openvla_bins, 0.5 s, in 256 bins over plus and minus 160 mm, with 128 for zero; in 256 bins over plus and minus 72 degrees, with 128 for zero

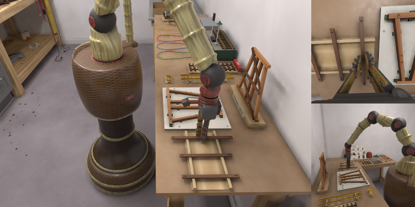R 189 126 888, 1 78 62, -1 -62 78, 12. Camera 690, -1 -78 -63

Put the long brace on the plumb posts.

128 120 122 128 127 128 0
